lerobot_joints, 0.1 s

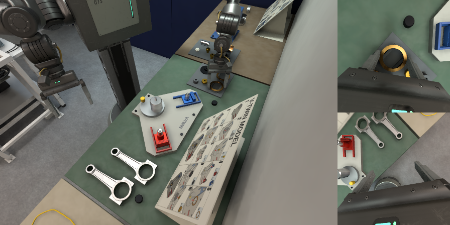R joints 134 51 -124 140 -70 -6 -1, 453 -335 198, 40 -3 -91, -8 -100 0, 110. L joints 101 48 -122 107 -47 -7 -68, 552 304 29, 27 -19 -94, -57 -82 0, 72. Torso joints 724. Base. Camera 984 -255 705, -51 31 -81, 55 84 -3
{"right_j1.pos": 133.8, "right_j2.pos": 51.1, "right_j3.pos": -124.5, "right_j4.pos": 139.9, "right_j5.pos": -70.4, "right_j6.pos": -6.0, "right_j7.pos": -1.4, "right_grip.pos": 100, "left_j1.pos": 101.1, "left_j2.pos": 47.9, "left_j3.pos": -121.9, "left_j4.pos": 107.2, "left_j5.pos": -47.3, "left_j6.pos": -7.0, "left_j7.pos": -68.5, "left_grip.pos": 66, "t1.pos": 724.0, "forward.pos": 0.0, "left.pos": 0.0, "turn_left.pos": 0.0}

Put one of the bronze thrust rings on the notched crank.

{"right_j1.pos": 133.8, "right_j2.pos": 51.1, "right_j3.pos": -124.5, "right_j4.pos": 139.9, "right_j5.pos": -70.4, "right_j6.pos": -6.1, "right_j7.pos": -1.4, "right_grip.pos": 100, "left_j1.pos": 101.9, "left_j2.pos": 48.0, "left_j3.pos": -121.7, "left_j4.pos": 107.7, "left_j5.pos": -48.0, "left_j6.pos": -6.7, "left_j7.pos": -67.9, "left_grip.pos": 57, "t1.pos": 724.2, "forward.pos": 0.0, "left.pos": 0.0, "turn_left.pos": 0.0}
